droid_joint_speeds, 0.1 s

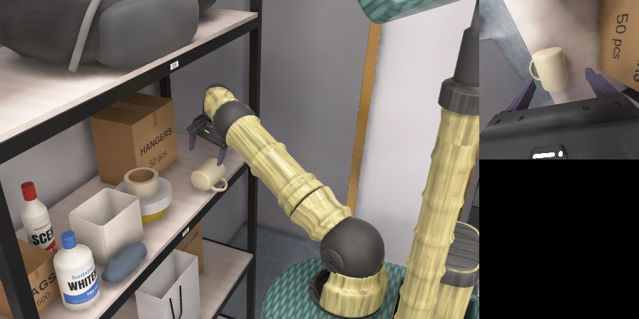R joints 25 69 -47 50 56 63 29, 620 -458 1182, 27 -9 -96, 96 -5 27, 97. Torso joints 924. Camera -38 691 1887, 37 -79 -48, -91 -42 0

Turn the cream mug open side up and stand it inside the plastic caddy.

[0.14, 0.32, 0.03, -0.37, -0.07, 0.05, 0.22, 0.09, 0.000]
